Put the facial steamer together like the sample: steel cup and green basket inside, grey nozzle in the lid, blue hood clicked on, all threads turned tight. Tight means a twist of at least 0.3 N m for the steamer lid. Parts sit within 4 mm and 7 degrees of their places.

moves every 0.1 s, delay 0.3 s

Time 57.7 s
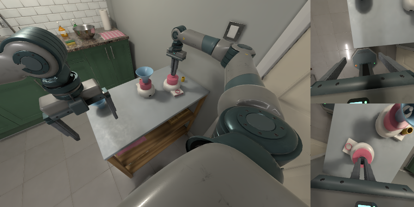C549 R535620428500600500427500568013e591557364 L447590298500600500579500562128e370529262

hold
hold
R499498498
hold
hold
R500493498
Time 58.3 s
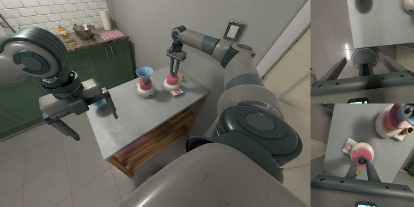C549 R535620428500600500427500568031e591558364 L447590298500600500579500562128e370529262

R500484499
R506480503501496500512
R517483512502490499500
R529495520503484497520
R537509527504480497500
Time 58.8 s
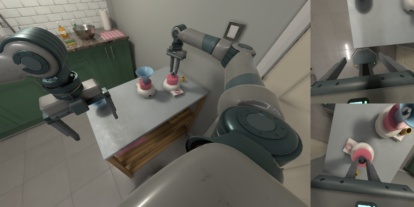C549 R535617428500600500427500568031e591557363 L447590298500600500579500562128e370529262

R540520530505479497500
R541527531506478497500
R539530529506478497500e504506497
R536532527506478498500
R530533522506480498500
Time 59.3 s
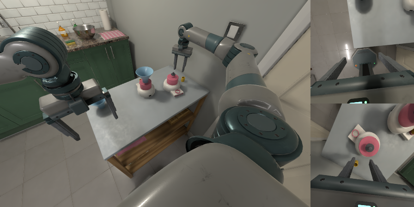C549 R548619438502600505412500547056e592556363 L447590298500600500579500562128e370529262

R522532516505483499500
R513527510504487499500
R506521504
R501513500
hold
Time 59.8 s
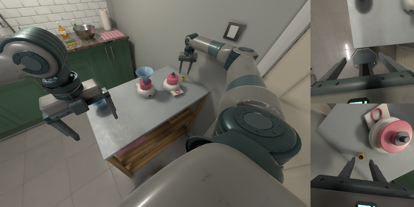C549 R562634448503599513402500519056e594560362 L447590298500600500579500562128e370529262

R499501498
hold
hold
R500498499
hold
hold
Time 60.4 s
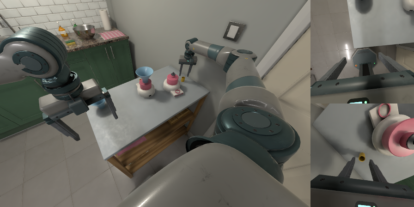C549 R563639449502599515401500515056e595562361 L447590298500600500579500562128e370529262

hold
R500506498
R501514498
R501521498
R500522499
R500518499
R500511499
hold
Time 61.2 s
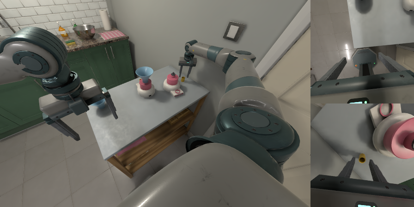C549 R563643449502599514401500515056e594563361 L447590298500600500579500562128e370529262

hold
hold
R500499499500500500470
hold
hold
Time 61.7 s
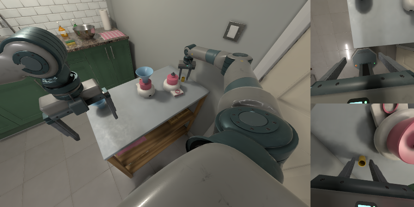C549 R563648449502599515401500515056e593566362 L447590298500600500579500562128e370529262

R500498498
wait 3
R502490496501499500500
R505481491501497500500
R512475479500493500500
R518475466500490500500
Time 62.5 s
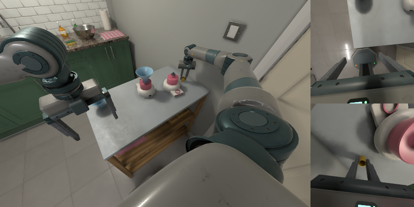C549 R563648449502599514401500515029e593566362 L447590298500600500579500562128e370529262

R520478454499487500500
R517480446499486501500
R506482442499485501500
R495483441499485501500
R479486444499485500500
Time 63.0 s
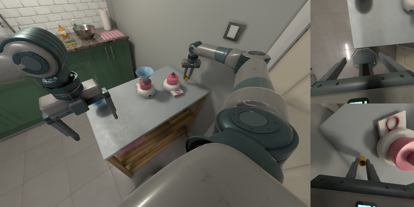C549 R568640440501599516400501504029e606560354 L447590298500600500579500562128e370529262

R467489449499485500500
R454494458499485500500
R448498467499486501500
R449504477499487501500
R457508485499489500500
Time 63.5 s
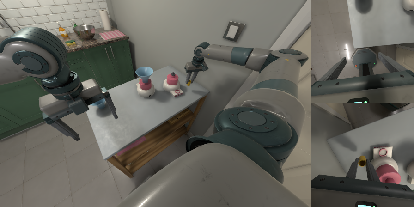C549 R565633417498599516402501482029e621554342 L447590298500600500579500562128e369529262

R472511491
R486511495500496500500
R496508498
hold
hold
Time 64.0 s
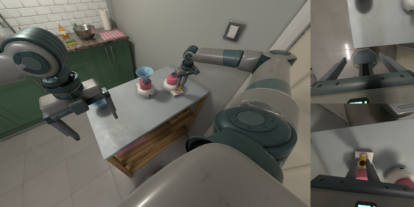C549 R546635407495599514407500465029e616557347 L447590298500600500579500562128e370529262

hold
hold
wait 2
R500501498
R500503498
R499506498
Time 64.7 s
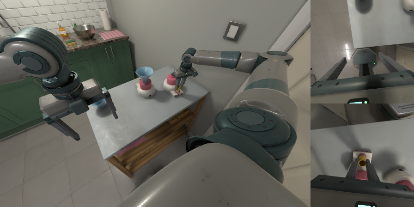C549 R545638407495599514407500463029e616557347 L447590298500600500579500562128e370529262

R499508499
R500509499
R500508499
R500505498
hold
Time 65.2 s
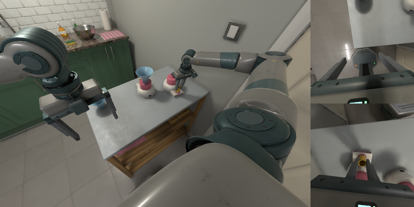C549 R544640407495599514407500463029e615558347 L447590298500600500579500562128e370529262

hold
R500500499500500500518
R500499499
hold
hold
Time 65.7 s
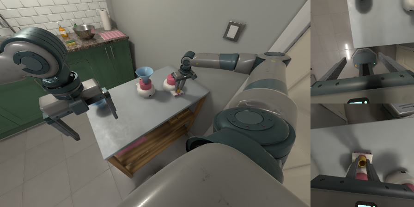C549 R544642407495599514407500463034e615558348 L447590298500600500579500562128e370529262

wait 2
R500497499
R500489499
R498480497500501500520
R489473489500505500500
R477473479499510500526e491496509
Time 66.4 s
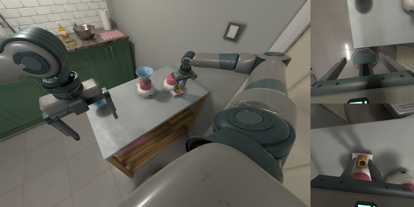C549 R544642407495599514407500463047e615558347 L447590298500600500579500562128e370529262

R462476470499515500500
R452481464498519499520
R445485462498520499500
R442487463497521499520
R439488466498521500500
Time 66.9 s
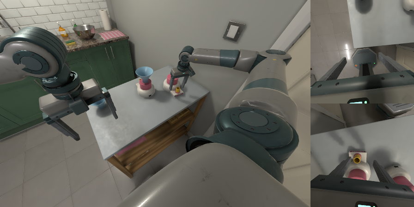C549 R538633402496599514404500473088e613556349 L447589298500600500579500562128e370529262

R438490468498521500500
R437491470498521500500
R436491472498521501500e438508527
R435491475498521501500e435506524
R434492477498521501500e431505521
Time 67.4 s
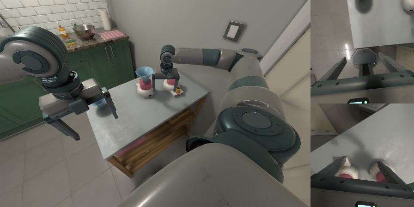C549 R513628387501599511400500504128e595561361 L447589298500600500579500562128e370529262

R433492480498521501500e428507517
R432493482498521501500e428504514
R431493485498521501500e428505509
R431494487498521501500e428503505
R431493490499521502500
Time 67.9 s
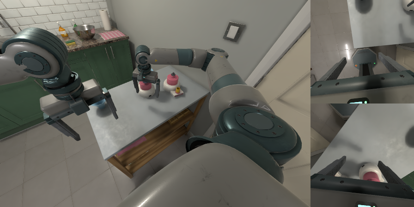C549 R485625376503600508406500535128e567564372 L447590298500600500579500562128e370529263

R431495493499521502500
R431495495499521502500
R430496498499521502500
R430496501499521502500
R430498504500520502500
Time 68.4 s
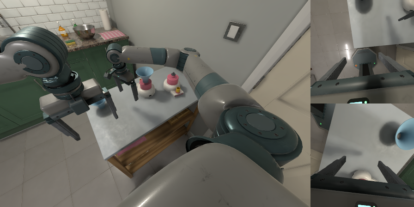C549 R455622372503600503422500563128e537565374 L447589298500600500579500562128e371529263

R433499507500520502500
R437502509500519502500
R447506510501517503500
R459510510501513503500
R476512507501508502500
